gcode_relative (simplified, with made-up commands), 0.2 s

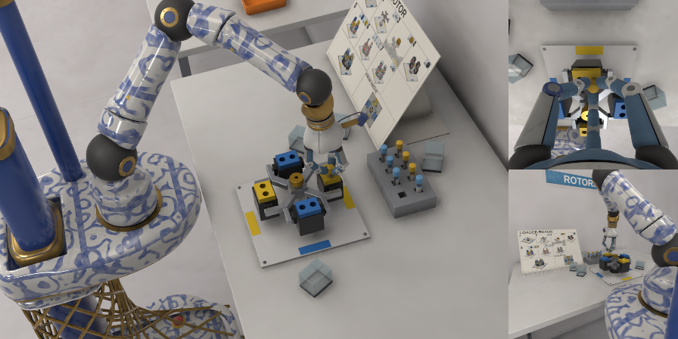R 526 -114 1042, 10 1 -99, -50 -86 -6, 11, tips 0 -13 146, 12 6 146, -12 7 146. Base. Camera 187 -1286 2358, 10 68 -73, 96 -26 -11

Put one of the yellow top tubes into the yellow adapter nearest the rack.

G91 G1 X0.0 Y0.0 Z-0.5 A0.0 B0.0 C0.0 S0.0
M100 (thumb) 0.0 -7.2 4.8
M100 (index) 9.0 5.4 5.7
M100 (middle) -8.8 4.3 4.9
